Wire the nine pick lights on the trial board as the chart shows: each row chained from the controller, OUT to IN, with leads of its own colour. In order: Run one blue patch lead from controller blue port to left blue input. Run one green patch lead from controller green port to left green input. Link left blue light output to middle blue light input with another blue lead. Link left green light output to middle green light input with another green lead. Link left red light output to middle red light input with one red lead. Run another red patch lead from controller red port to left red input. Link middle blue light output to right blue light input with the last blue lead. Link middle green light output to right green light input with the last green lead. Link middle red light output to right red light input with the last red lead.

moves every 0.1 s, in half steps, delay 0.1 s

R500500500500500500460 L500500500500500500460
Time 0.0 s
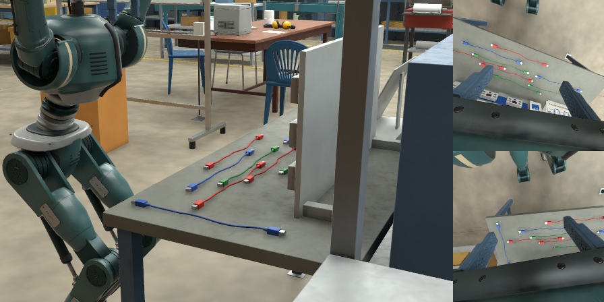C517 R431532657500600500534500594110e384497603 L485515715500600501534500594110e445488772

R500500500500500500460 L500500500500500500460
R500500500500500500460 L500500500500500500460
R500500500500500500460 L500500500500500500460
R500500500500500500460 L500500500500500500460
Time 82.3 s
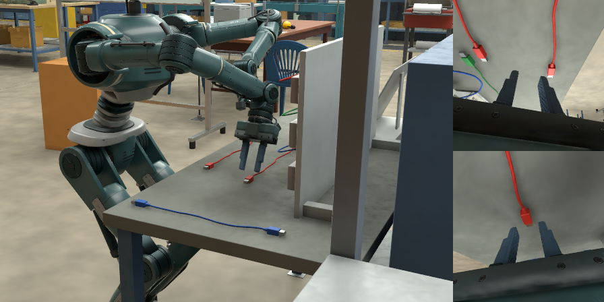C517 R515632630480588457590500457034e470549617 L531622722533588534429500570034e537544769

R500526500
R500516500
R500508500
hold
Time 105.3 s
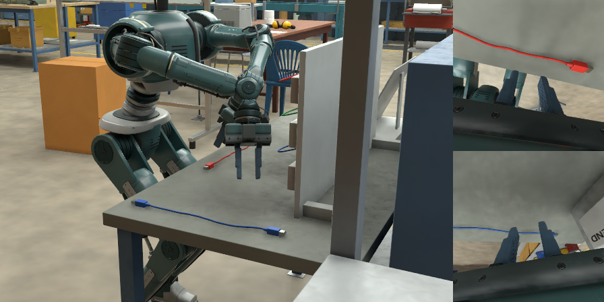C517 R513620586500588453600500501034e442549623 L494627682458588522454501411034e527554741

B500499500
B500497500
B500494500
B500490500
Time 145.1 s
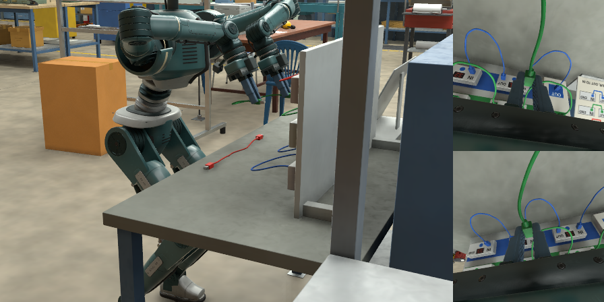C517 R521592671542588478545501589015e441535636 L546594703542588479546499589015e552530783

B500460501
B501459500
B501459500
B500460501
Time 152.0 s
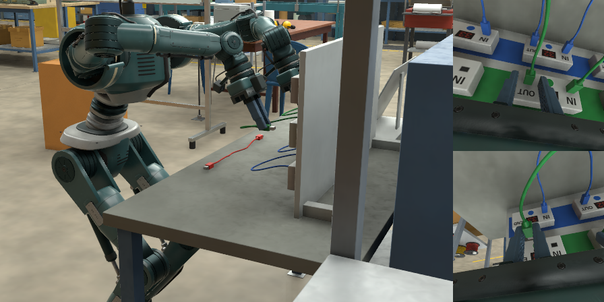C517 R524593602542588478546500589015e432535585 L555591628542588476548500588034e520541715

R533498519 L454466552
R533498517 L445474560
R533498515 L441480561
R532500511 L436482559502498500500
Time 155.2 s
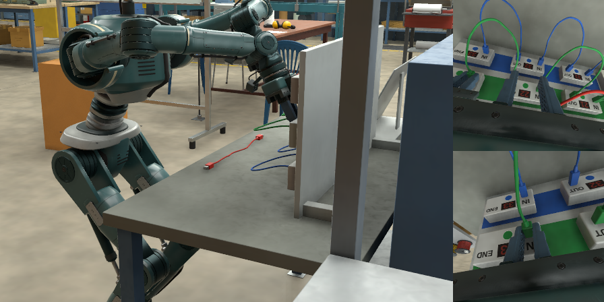C517 R545593602542588477546501589015e450537594 L535581647542588479546499589034e524528733

R498500500
hold
R498500500500500500519
hold
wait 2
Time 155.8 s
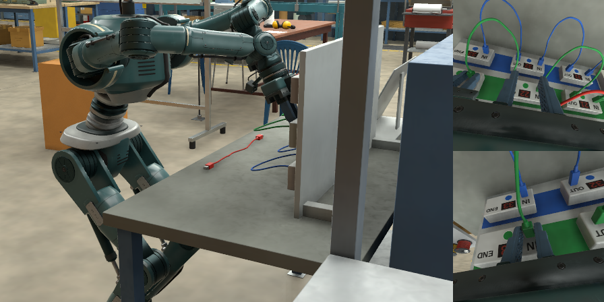C517 R544593602542588477546501589029e449537594 L535581647542588479547499589034e524528733

hold
hold
R498496502 L500504506500498500500
R484474511500504500500 L499516532500486500500
R469454523500508500500 L499530562500472500500e507494532
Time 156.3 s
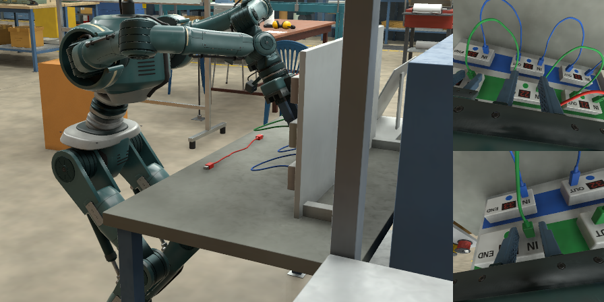C517 R544592602542588477546501589034e449536594 L535582648543588479545499589034e525528734

R456458536500520500500e482460503 L497536580500466500500
R448478542500532500500e490462508 L498538586500464500500
R444488546500538502500e497466512 L500538586500464500500
R442492549500538502500 L500536584500464500500
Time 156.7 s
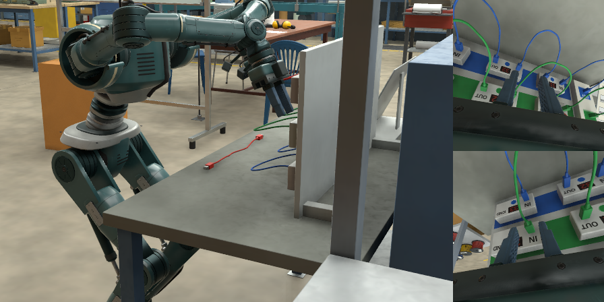C517 R535585609539588471558501581034e446530594 L535588662546588489525499597034e526527741

R442494549500538500500 L500534582500464500500
R442496549502538500500 L499536580500464500500
R444504548502540502500 L501536576500464500500
R446512548500540502500 L501536576500464500500
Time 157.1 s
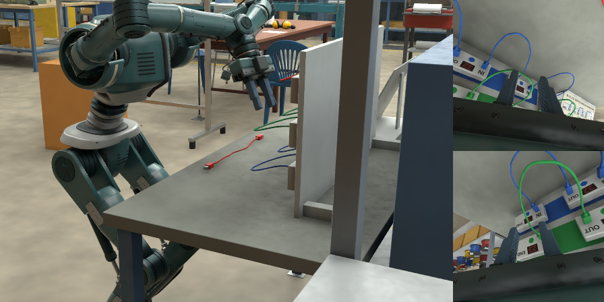C517 R522584620529588461580500560034e447524598 L534597682548588502496500600034e529530751

R448522548500538500500 L501534574500464500500
R450530546500538500500 L499534572502464500500
R452540544502540500500e529498527 L497534570500466502500
R456548544502540502500 L497534570500466502500
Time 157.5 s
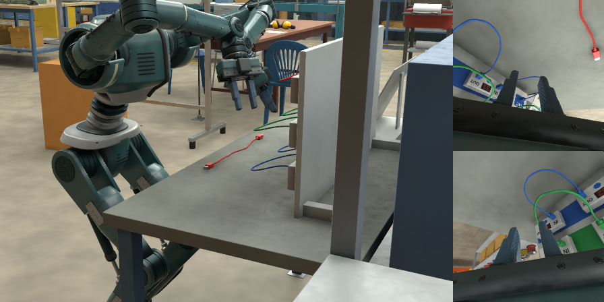C517 R512587629518587455592500538034e450523602 L534603695546588513473500596034e530532757

R458554544500538500500 L497534568500464500500
R460560544500538500500 L495534566500464500500
R462562542502538500500 L495534564500464500500
R464562544502540500500 L493536564500464500500e499516532
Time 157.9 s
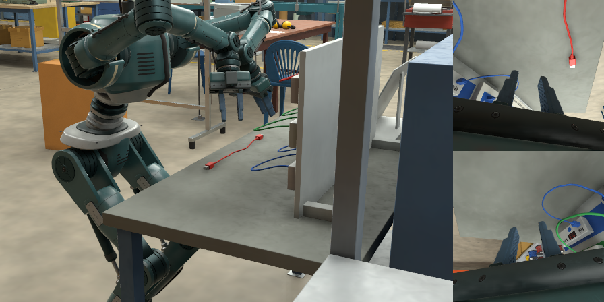C517 R503599638505588452599500511034e458525608 L533610710541588524450500586034e531536765

R464562548502540500500 L493536564500464500500e497514530
R466562548500538500500 L491534564500464500500e498518536
R466560549500538500500 L491536564500464500500
R466562549500538500500 L489538565500466500500
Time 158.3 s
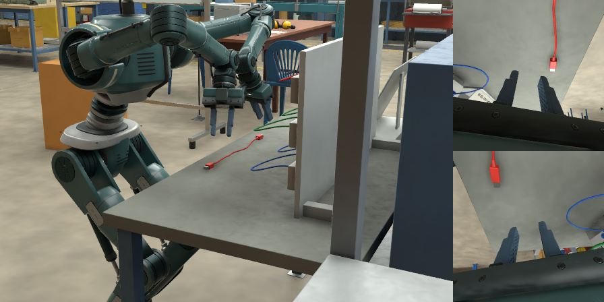C517 R494613649491588453598499479034e468535616 L531618725533588535426501568034e530541774

R466564551502538500500 L489538567500466500500
R468560547502536500500 L489536563500466500500
R479538531500524500500 L492522538500478500500
R493512512 L497508514
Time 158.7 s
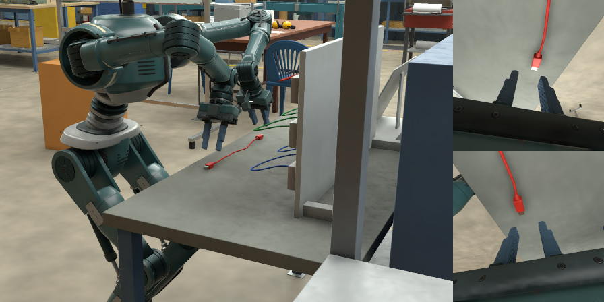C517 R488625658480588457590499456034e473542620 L529625737524588541413501550034e529546782

hold
hold
hold
hold
R502522500502498500500 L498522500
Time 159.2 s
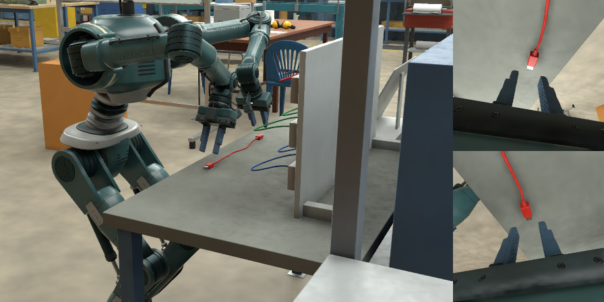C517 R487626659478588457588499453034e474543622 L529627739523588542412501547034e529546783

R504544500502496500500 L496544500
R502548500 L496550502
R502538500 L498540502
R500524500 L500526500
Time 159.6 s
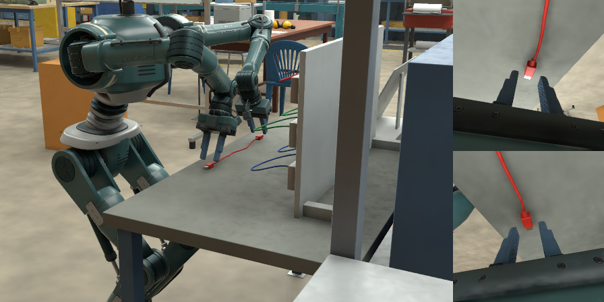C517 R488634659479588458589499455034e475549623 L528634739523588542412501547034e530551781

R500516500 L500514498
L500506500
hold
hold
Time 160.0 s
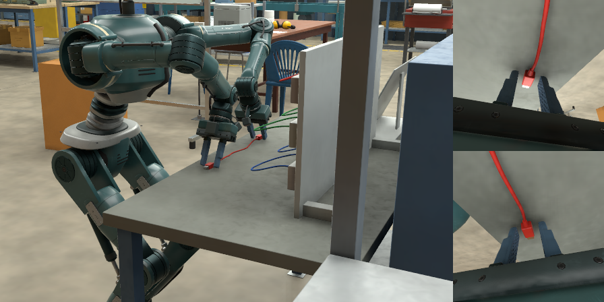C517 R488637659479588458589499454034e475550623 L528637739523588542412501547034e530552780

L500500500
R500500500500500500466 L500500500500500500466
hold
hold
hold
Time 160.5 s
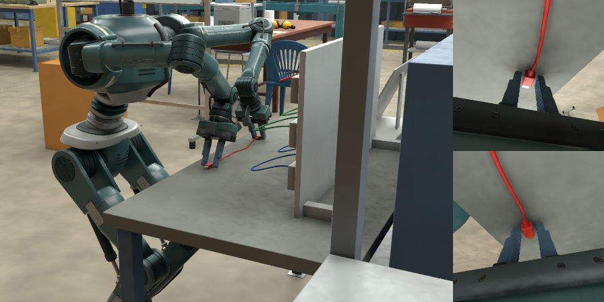C517 R488637659479588458589499454018e475550623 L528637739523588542412501547016e530552780

hold
hold
R500496500500498500500 L500494498500502500500
R502470498500488500500e496470500 L502468494500512500500
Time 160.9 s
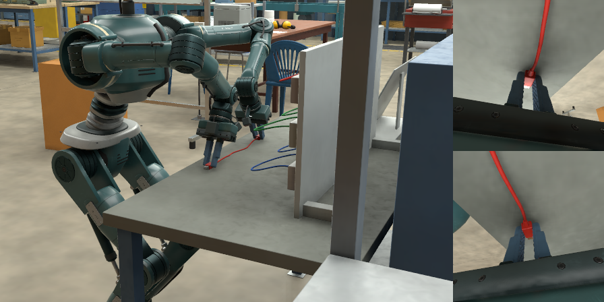C517 R488637659479588458589499455015e475550623 L528637739523588542412501547015e530552780

R506440492500476500500 L503438486500522500500e494458504
R511418476500468500500 L507418468502528500500e496448490
R514412461498464500500 L512412447502532500500
R516412453498464500500 L513410439502532502500
